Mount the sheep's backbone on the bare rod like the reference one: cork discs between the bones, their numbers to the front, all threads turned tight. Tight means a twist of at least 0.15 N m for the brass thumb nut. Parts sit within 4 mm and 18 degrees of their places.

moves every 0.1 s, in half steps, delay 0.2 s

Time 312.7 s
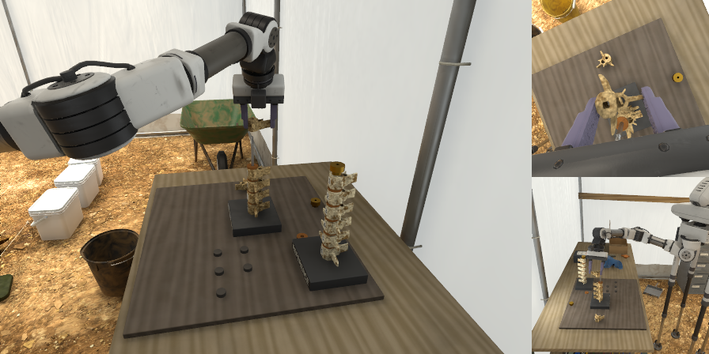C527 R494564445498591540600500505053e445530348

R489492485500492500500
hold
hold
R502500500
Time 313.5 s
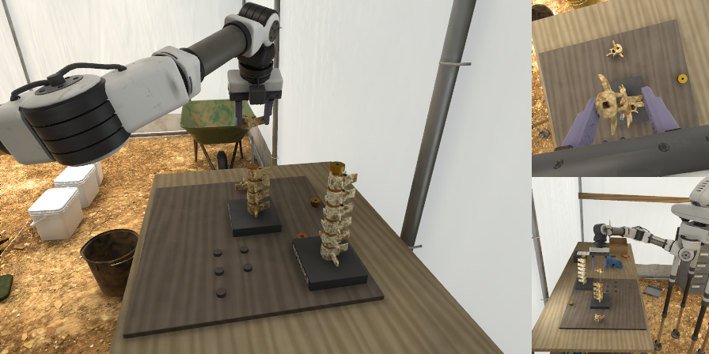C527 R491561440493591540598500519053e444530344

R514506477
R507508487
R501510494
R500514500
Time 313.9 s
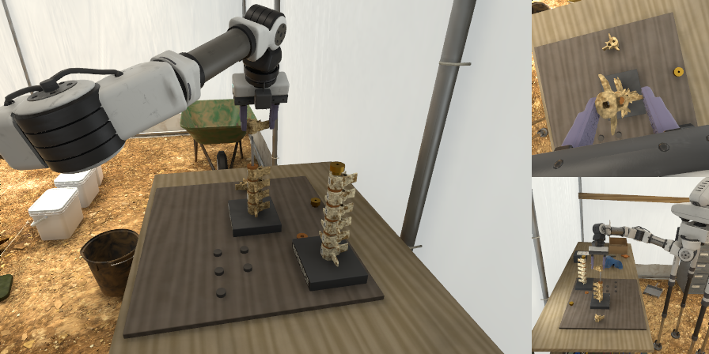C527 R494562434493591540598499518053e443531341

R500516500
R500520502
R500524500
R500528500
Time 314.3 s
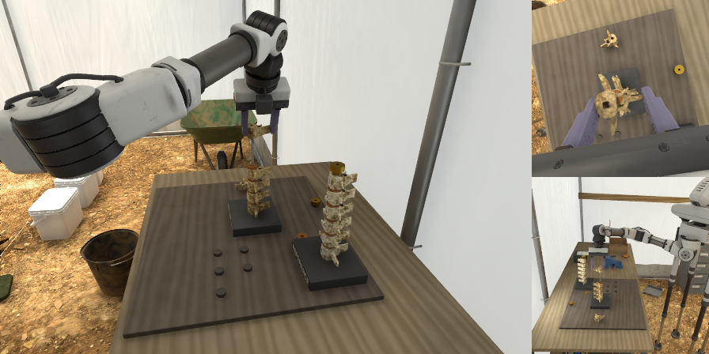C527 R494565433493591540598500518053e444532340

R500532500
R500544500
R500552500
R500548500
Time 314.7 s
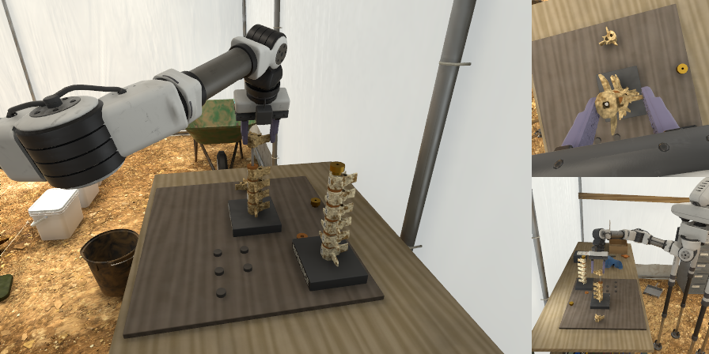C527 R494572433493591540598499518053e444537339

R500538498
R500526500
R500516500
hold
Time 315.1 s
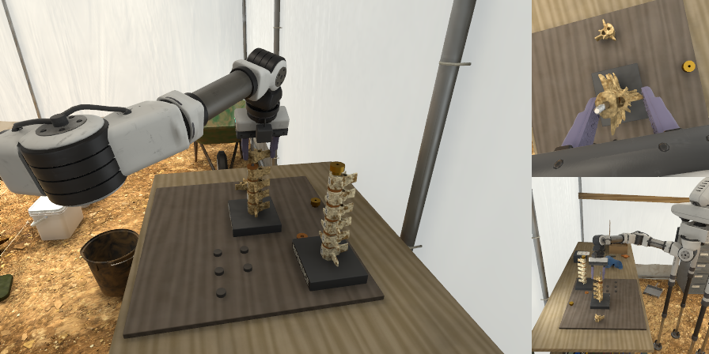C527 R494581433493591540598499518053e444541338

hold
hold
R500500500500500500511
hold
hold
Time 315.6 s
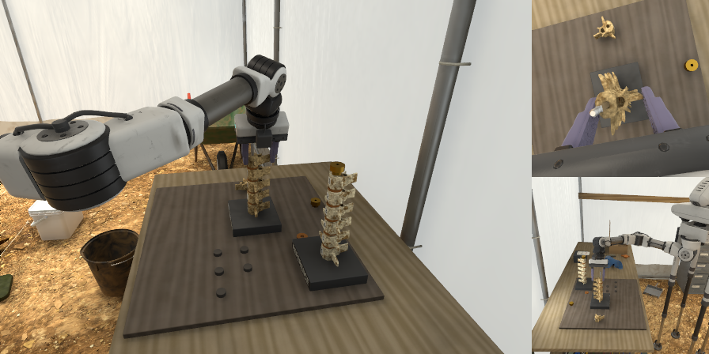C527 R494583433493591540598500518053e444542338

hold
hold
hold
R503484486500504500500
R507468471498510500500
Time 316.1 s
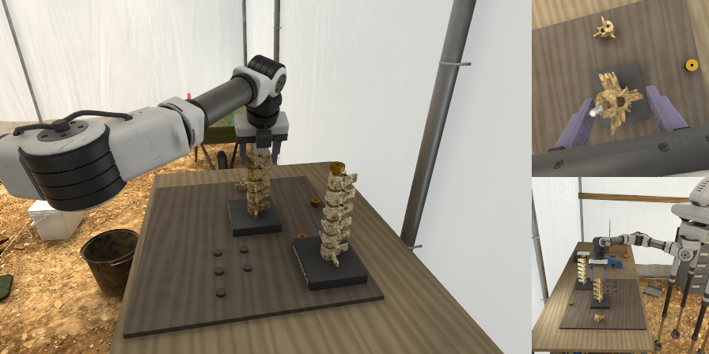C527 R494583433493591540598500518064e444542338

R506464464498522500500
R506472466498532501500
R505478468498538501500
R505484470498538500475
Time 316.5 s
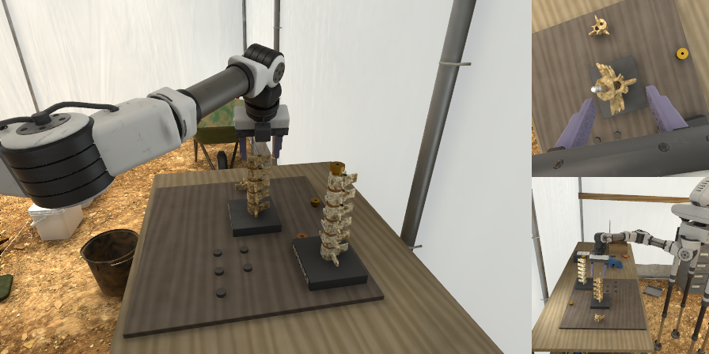C527 R496576427499592539600500504064e441537333

R504490472498538500500
R502492472498538501500
R501496469498538501500
R501498469498538501500
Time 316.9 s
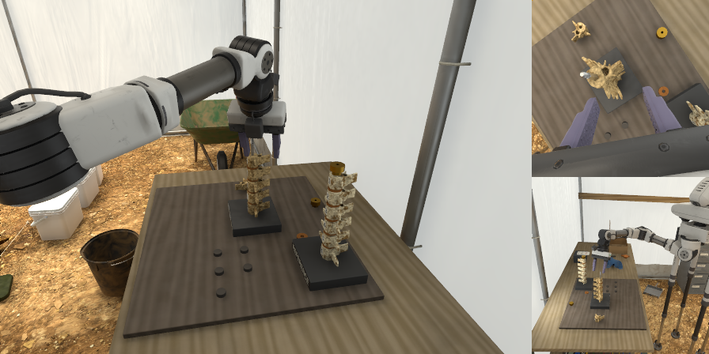C527 R497574421508592537598500478049e439534328

R501502467498538501500
R501504467498538501500
R499506469498538501500
R499508469498540501500
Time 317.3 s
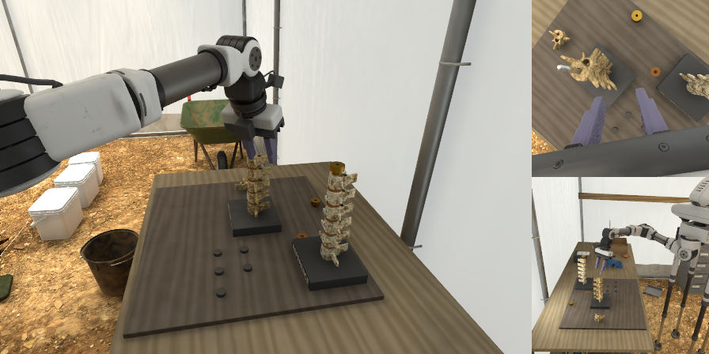C527 R497574415517593532588500452039e435529322

R499510471498540501500
R501512469498538501500
R502514472498538501500
R504516474500538502500
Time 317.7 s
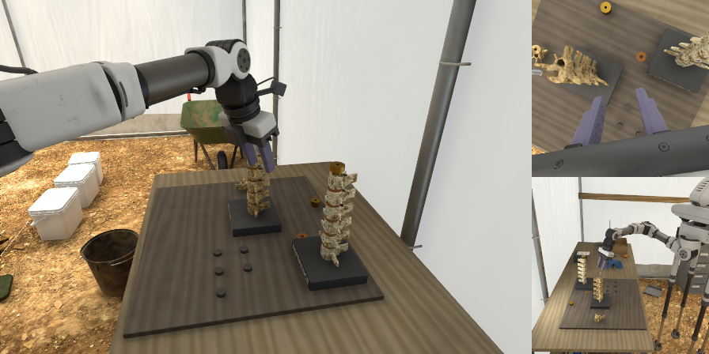C527 R497576408525594524570500428039e432525319

R505520477499538504500
R509522478499538504500e503500505
R510524482500538502500
R511526488500538502500
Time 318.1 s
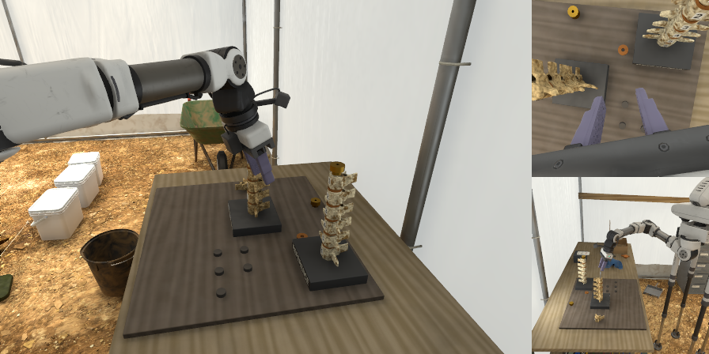C527 R498580402529595514544500410039e430522318

R512526493500538502500
R515526495499538504500
R515526497499538504500
R515526499500538502500
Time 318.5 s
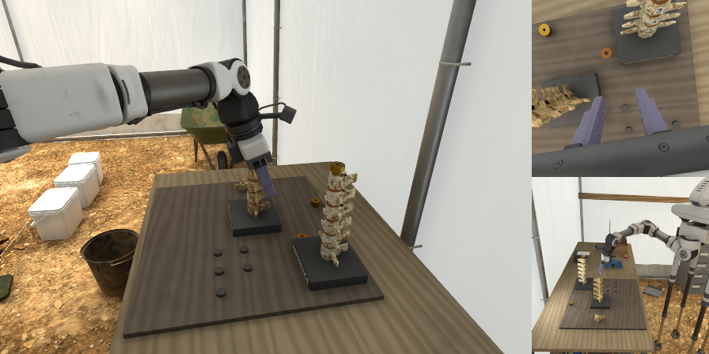C527 R501585400530595506520500402039e432522320

R515526499500540502500
R516524504500540502500
R516524504500538502500
R515524506501538502500
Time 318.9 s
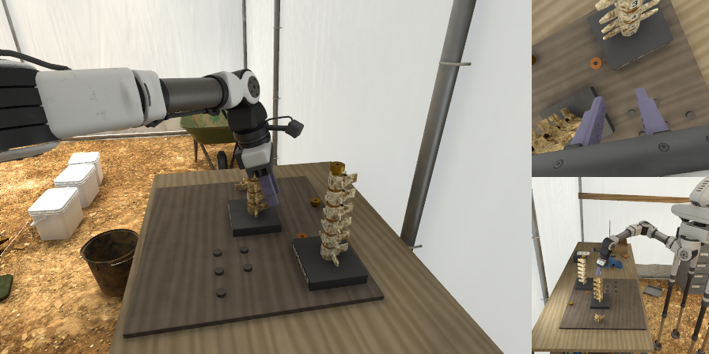C527 R504591400528596496487500401039e436523328

R515522506501538502500
R517522508501538502500
R517522508501538502500
R516522510501538502500
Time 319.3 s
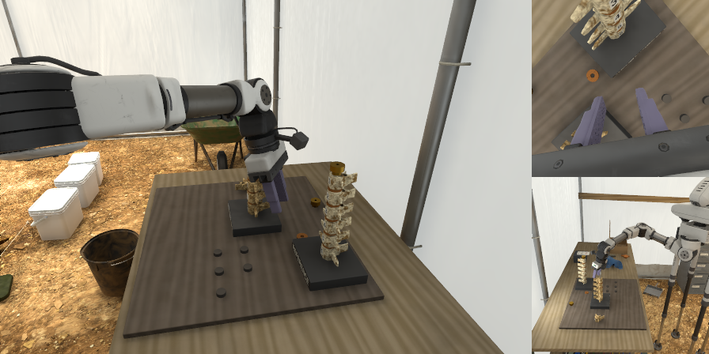C527 R508596401524596489460500409039e440526335

R514522509501538502500
R516520512501538502500
R516518512501538502500
R515520514501538502500
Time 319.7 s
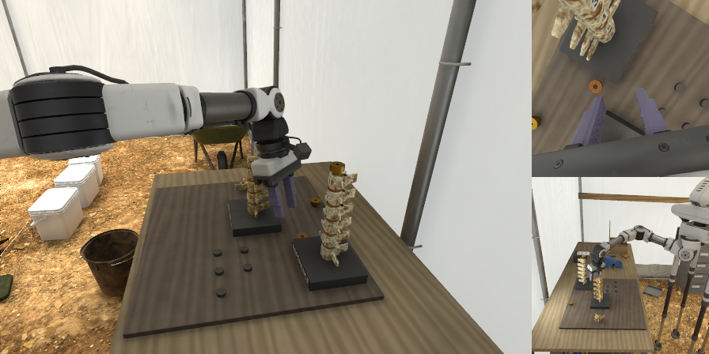C527 R511600403520597485438500421039e443528341

R516522512501538502500
R513520513502538500500
R513522513502538500500
R516522512502538500500
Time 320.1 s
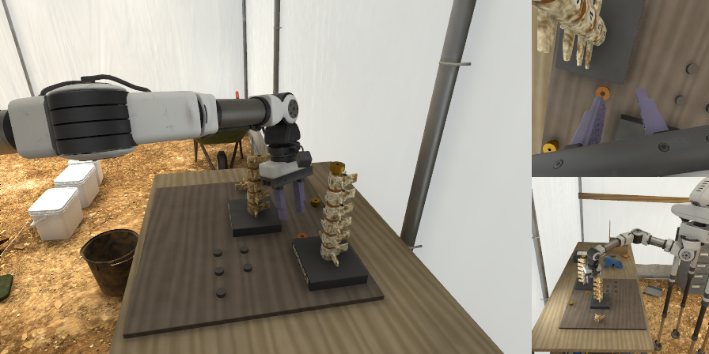C527 R514605406512597481416500445039e446533351

R519528515502536500500
R521534517502532500500
R521536517502522500500
R518532512
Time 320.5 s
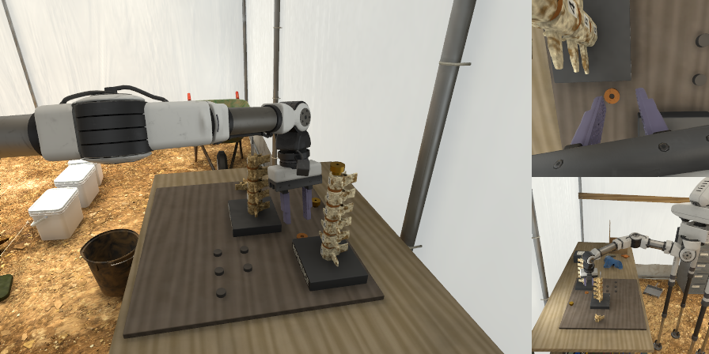C527 R518610409507598480406500467039e448537358

R511518507500502500500
hold
R502500500
hold
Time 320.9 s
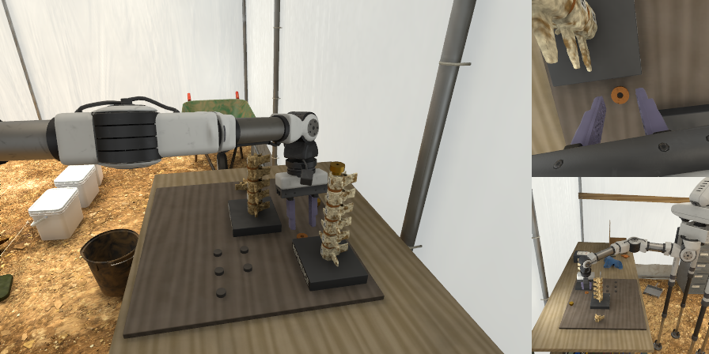C527 R521615411505598480403500474039e449543366

hold
R500508500
R500518500
R502530500
R502536500
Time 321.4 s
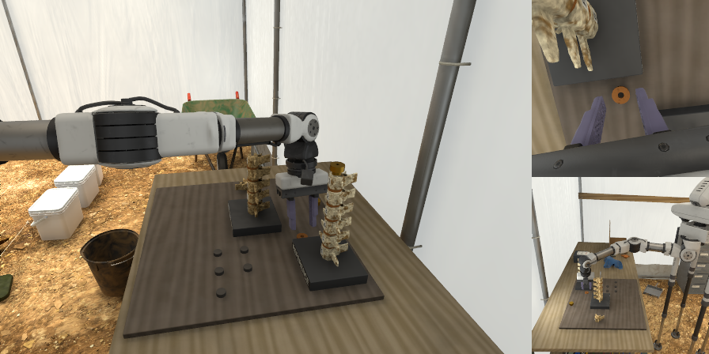C527 R521616411505598480404500474039e449544366

R502530499
R502518499
R500508500
hold
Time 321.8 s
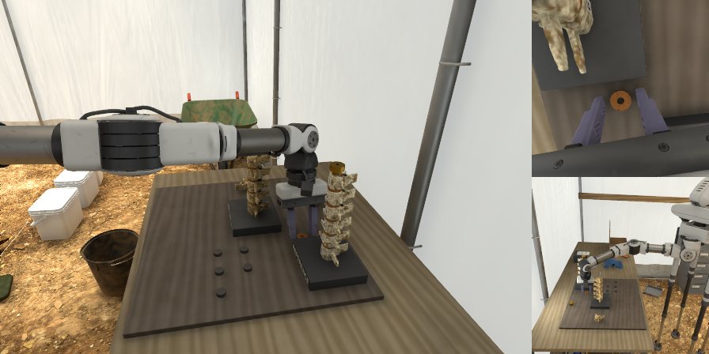C527 R521622411505598480404500474039e449547367

hold
hold
R500500500500502500461
hold
R500500502500500500500
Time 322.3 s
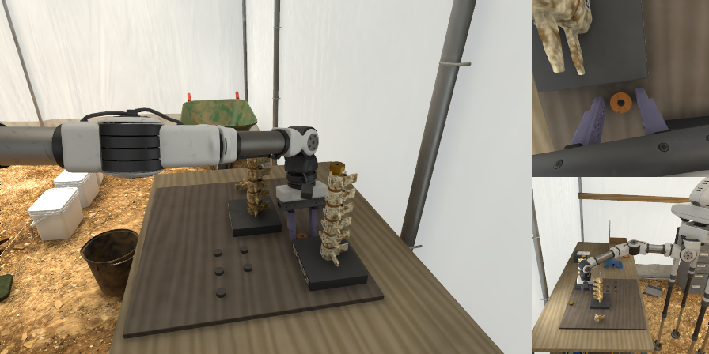C527 R521623411505598480403500474039e449547367

hold
R500500500
hold
hold
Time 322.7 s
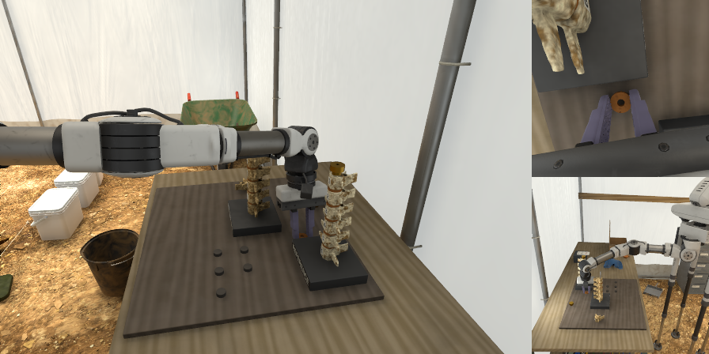C527 R521623411505598480403500474024e449547367

hold
R500478500
R498452501500498500500
R491426502500490500500
R487414503500480500500
R486416505500472500500
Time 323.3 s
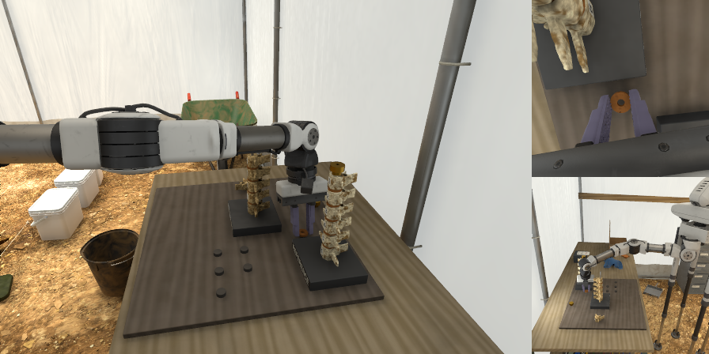C527 R521618411506598480404500473024e449545366

R484428507500466500500
R484434508500462500500
R484436507500460500500
R481436510500462500500
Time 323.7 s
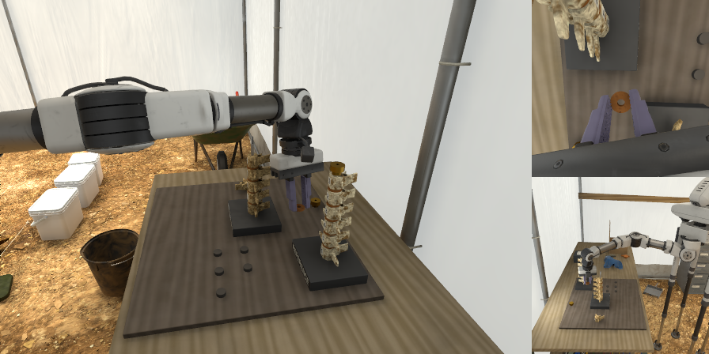C527 R518601412510598481411500455024e447534360

R479438511500462500500
R476440517500462502500
R473442518500462502500
R470446524500462500500
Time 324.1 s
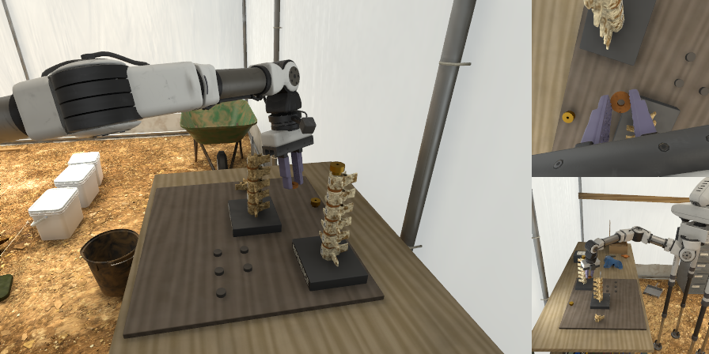C527 R513586415515598485430500429024e445524354

R467448525500462500500
R463450526500462500500
R461450526500462500500
R462452524500462500500
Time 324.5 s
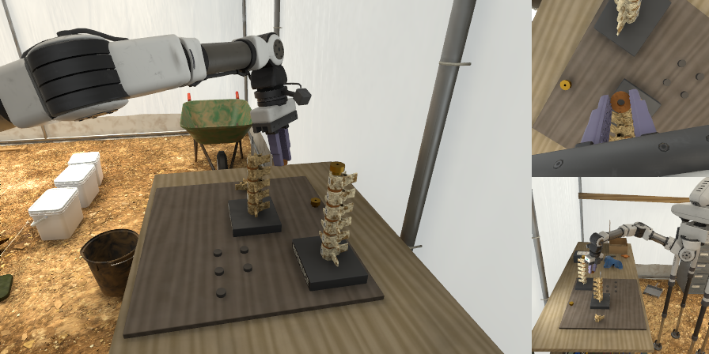C527 R508576419518598489450500414024e443519352

R457456525500462500500
R450466527500464500500
R447480527500468502500e501508488
R453492524500478502500e509526490
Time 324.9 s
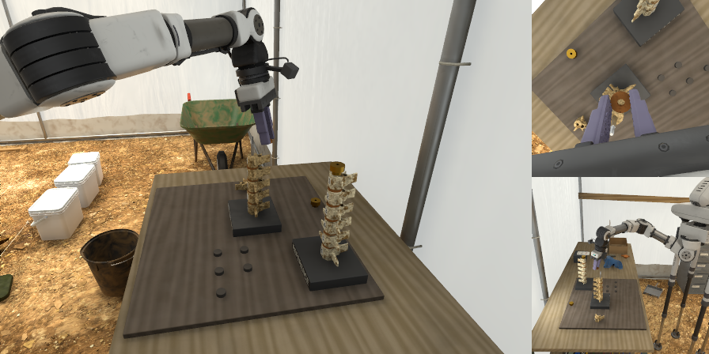C527 R497564425521598496479500402024e440513348

R465502518500490500500e507522496
R479504510500496500500
R491502504
hold
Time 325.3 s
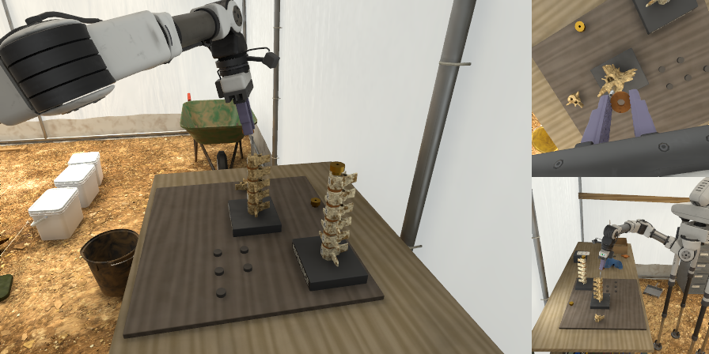C527 R489563429521598498493500400024e441516347

hold
R511502505
R518504510
R520506513
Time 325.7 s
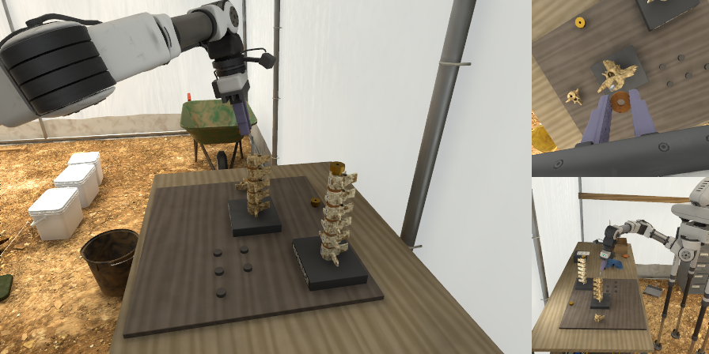C527 R488563430521598499494500400024e441516347

R517508508
R509508504
R501510502
R500512500
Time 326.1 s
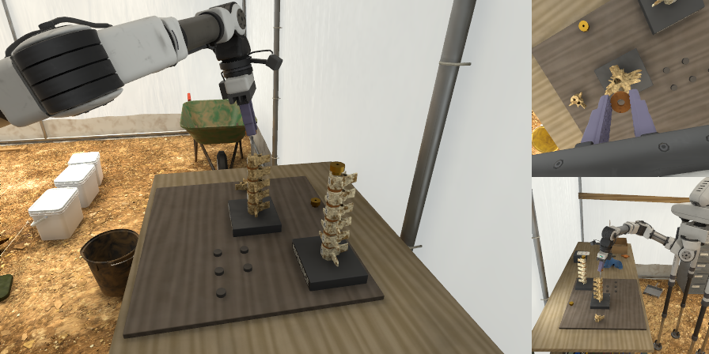C527 R492565432521598498494500400024e442518351

R500516498
R500520500
R500524500
R500528500
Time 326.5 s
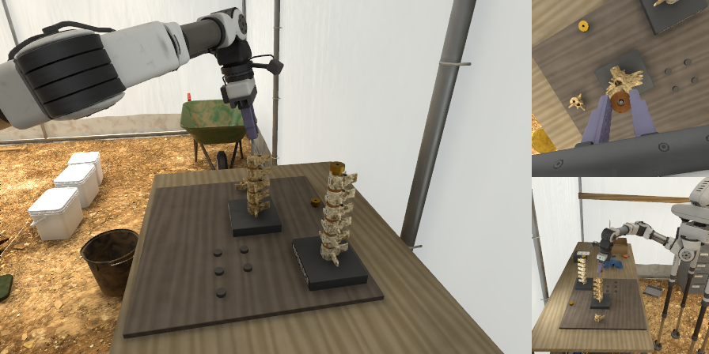C527 R492567432521598498493500400024e442518350

R500532500
R500532500
R500528500
R500522500
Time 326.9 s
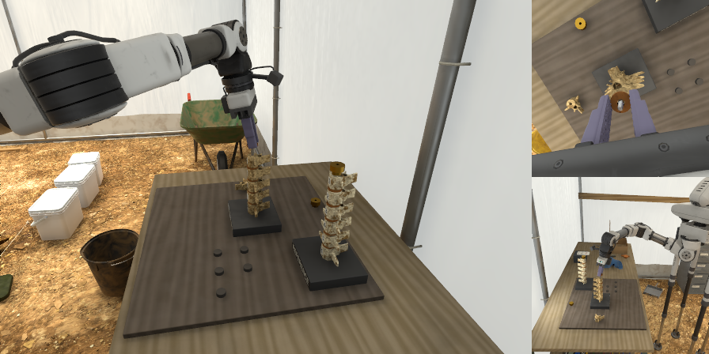C527 R492573432521598498494500400024e443521350

R500514500
R500506500
hold
hold
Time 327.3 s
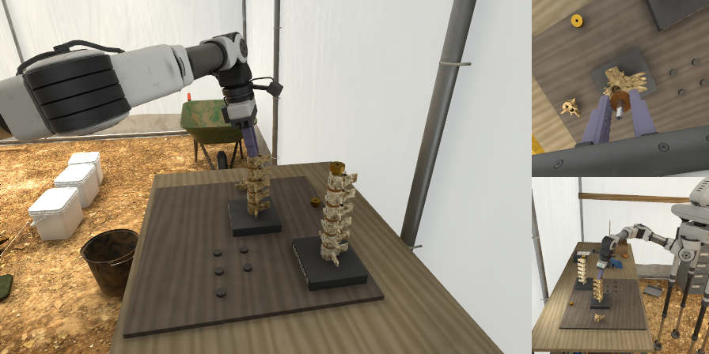C527 R492578432521598499494500400024e444523349

R500502500500500500511
hold
hold
hold
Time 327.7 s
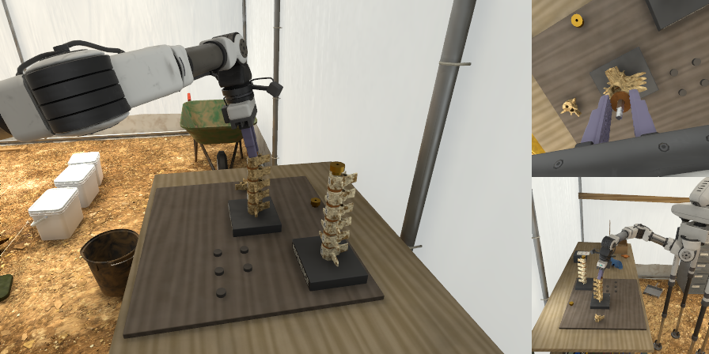C527 R492578432521598499494500400024e444523349

hold
hold
hold
hold
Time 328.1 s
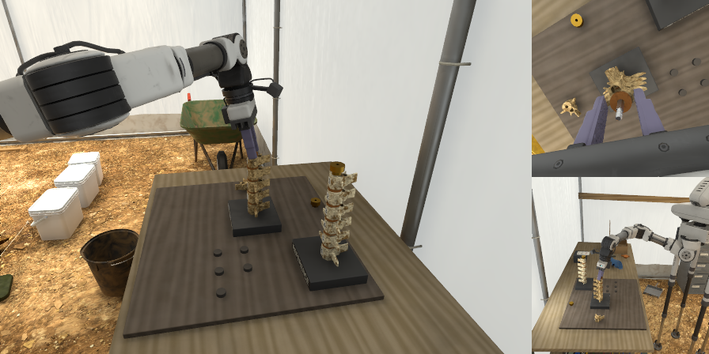C527 R492578432521598499493500400035e444523349

R489480502500502500500
R476460505500506500531
R462448514500516498500
R456454529499526496500
R462484547499532496500
